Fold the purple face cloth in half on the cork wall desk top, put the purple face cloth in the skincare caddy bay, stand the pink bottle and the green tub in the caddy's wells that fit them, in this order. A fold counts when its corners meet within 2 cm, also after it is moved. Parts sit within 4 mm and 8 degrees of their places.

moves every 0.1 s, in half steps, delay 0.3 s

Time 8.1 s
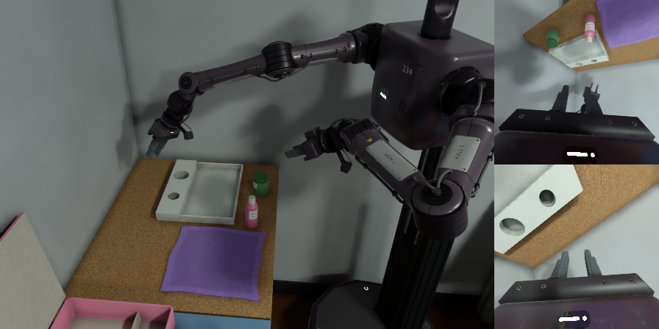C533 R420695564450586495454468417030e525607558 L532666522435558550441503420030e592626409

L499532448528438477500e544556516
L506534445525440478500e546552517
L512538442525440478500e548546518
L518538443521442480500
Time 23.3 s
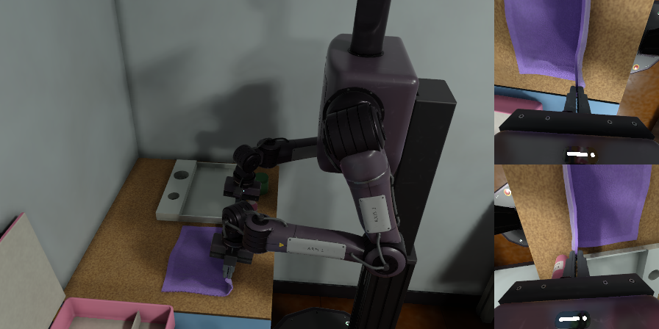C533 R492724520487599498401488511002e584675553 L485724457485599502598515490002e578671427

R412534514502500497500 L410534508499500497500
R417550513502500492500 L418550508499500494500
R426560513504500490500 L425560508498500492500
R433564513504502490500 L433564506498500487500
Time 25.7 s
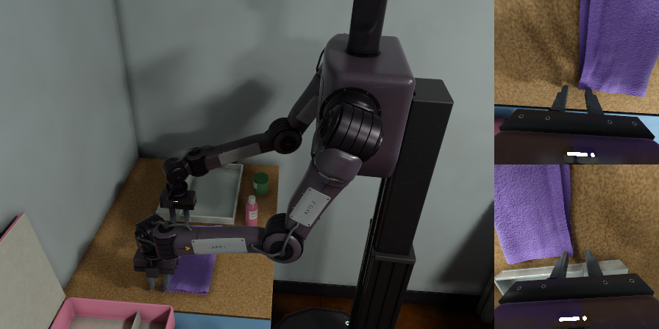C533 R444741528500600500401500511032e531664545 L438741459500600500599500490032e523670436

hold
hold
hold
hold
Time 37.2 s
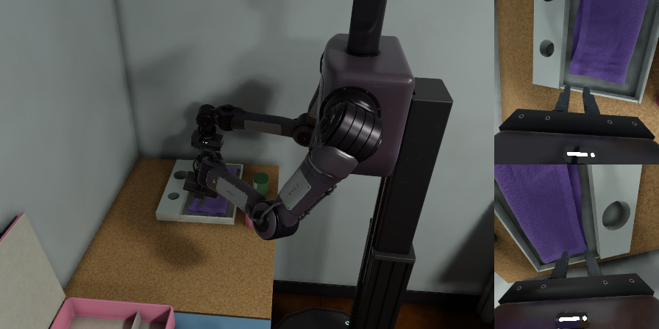C533 R464725599495598517404491526038e553671566 L459727535474594523596528495024e519667449

R546454421489546521500 L548470396490500494500
R550462415487546518500 L547474393490500494500
R553474410484548514500e567494506 L549478394491498495500
R555486407483548513500 L549486394490498496500
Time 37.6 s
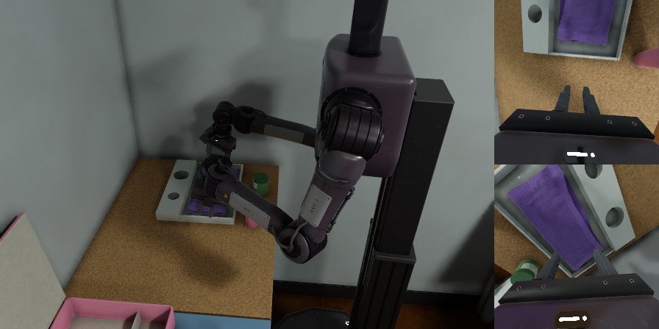C533 R474714582483598514422478559066e569676556 L469719513478596517597523493024e534674439

R558498406479546511500 L549492394491500499500
R558504402479546508500 L549494394493500500500
R558506402479546508500 L549494394493498500500
R556506405479546508500 L548494398493498500500
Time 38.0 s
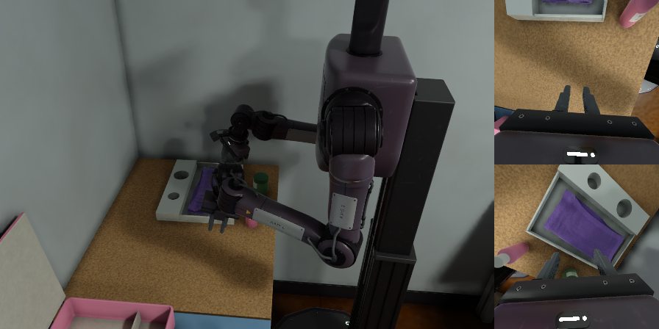C533 R486709562476597510452480585066e586674556 L479715489481598510598520492024e556676437

R552504412479542508500 L546496406493500500500
R540504431482532506500 L533498427494500501500
R528504451489522503500 L523498451494500501500
R513502475494512501500 L512498472
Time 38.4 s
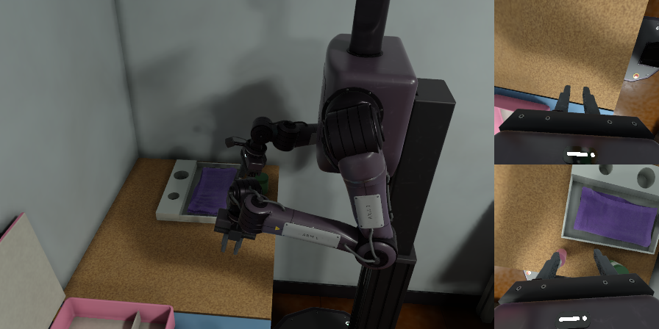C533 R499710540472596503486493599066e597670565 L490713466480598505598521492024e575673434

R504500493497504501500
hold
hold
hold
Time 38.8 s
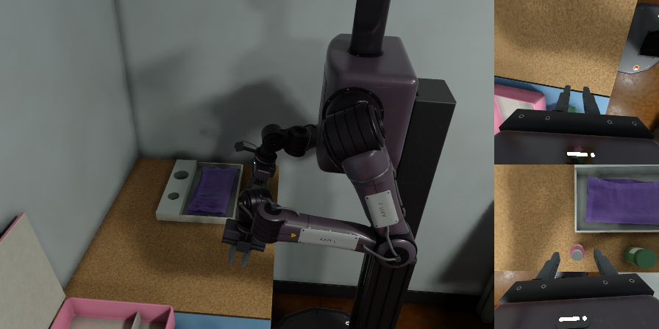C533 R504711532470595501500499600066e596667575 L494713456479598502597521491024e584669432

hold
R502498501 L502500501
L503500502
hold
hold
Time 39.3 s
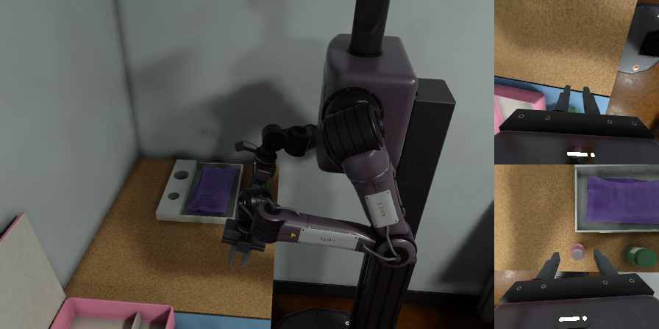C533 R504711531470595500500500600066e596667574 L494713457479598502597521491024e584669432

hold
R503518499
R502538501
R503554499
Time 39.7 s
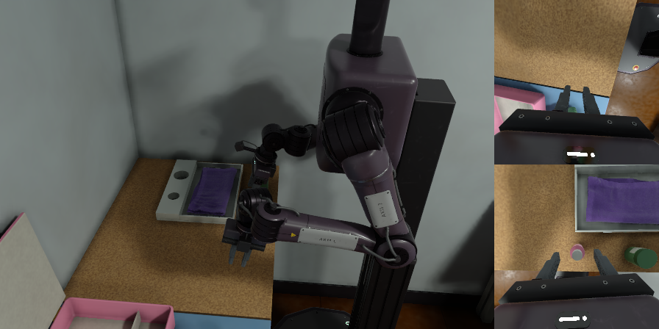C533 R504711532470595500500500600066e597667574 L494713457479598502597521491024e584669431

R503564499
R503562499
R503552499
R502540501
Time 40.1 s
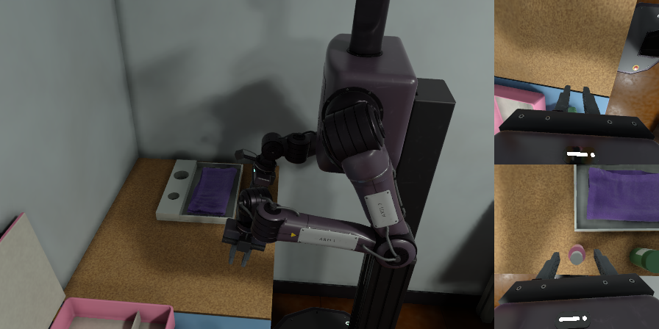C533 R504721532470596500500500600066e601667567 L494713457479598502597521491024e584669431

R502528501
R504514500
hold
R502498501
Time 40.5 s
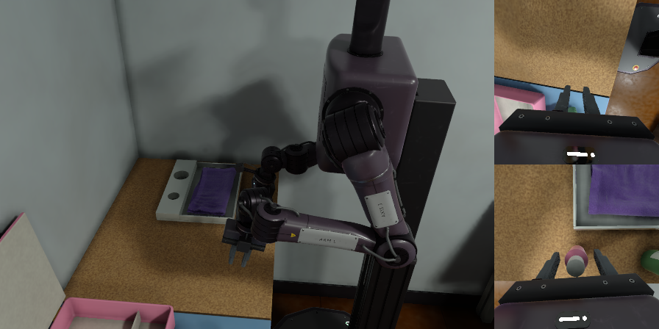C533 R504732532470596500500500600066e605668557 L494713457479598502597521491024e584669432

hold
R501498498500500500493
hold
hold
hold
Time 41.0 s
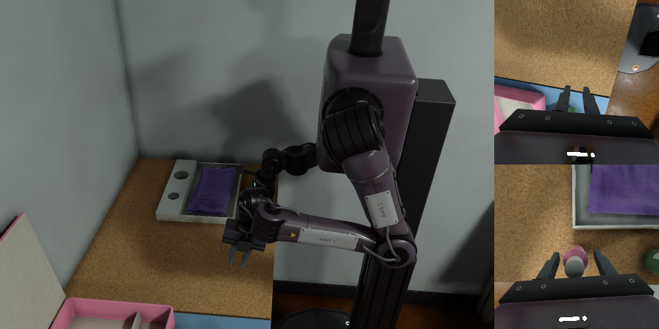C533 R504733532470595500500500600066e605668556 L494713457479598502597521491024e584669432

hold
R502500501500500500493
hold
R503498499500500500493
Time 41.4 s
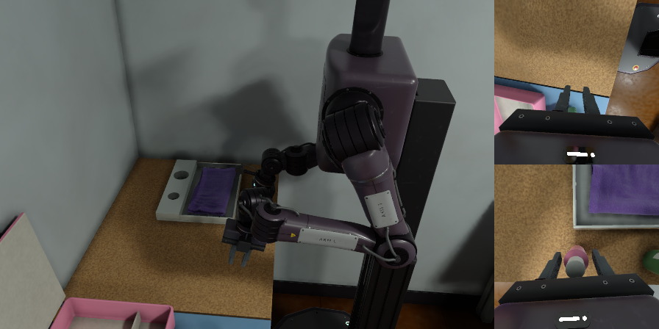C533 R504733532470595500500500600059e605668556 L494713457479598502597521491024e584669432

hold
R503498499500500500493
hold
R502500501500500500493
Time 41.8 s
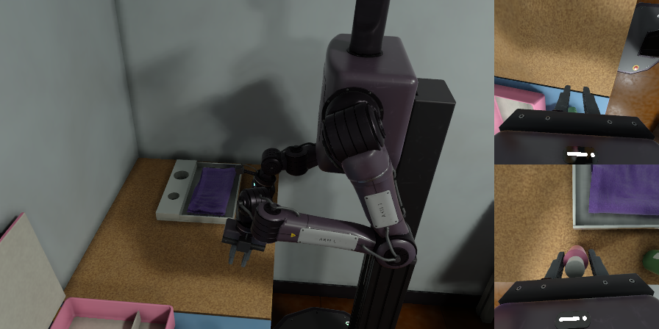C533 R504733532470596500500500600045e605668556 L494713457479598502597521491024e584669432

hold
hold
hold
R502500501500500500493
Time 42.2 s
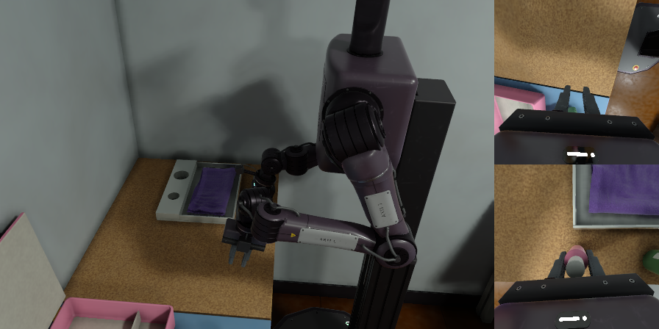C533 R504733532471596500500500600037e605668556 L494713457479598502597521491024e584669432

R502500501500500500504
hold
hold
hold
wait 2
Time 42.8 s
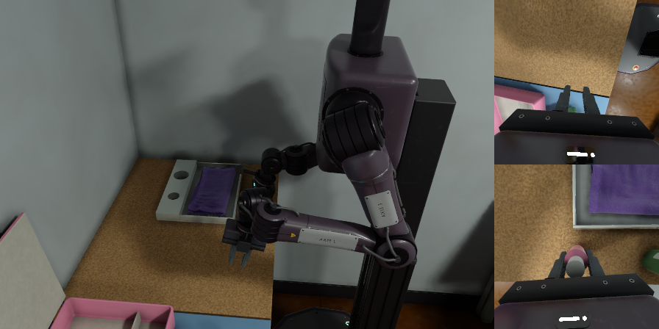C533 R504733532471596500500500600037e605668555 L494713457479598502597521491024e584669432

R500476500
R497450501
R478428510499502502500
R452424520499506502500
R423448530500508500500
R399478539500510500500
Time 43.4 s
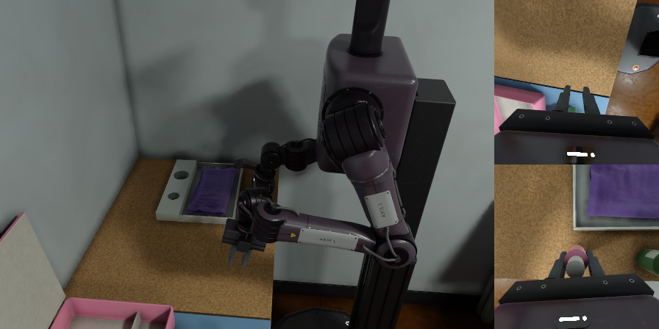C533 R503726532471596500500500600037e604668559 L494713457479598502597521491024e584669432

R391492543500510500500
R390494545502512501500
R391494543502512501500
R393494545501510503500
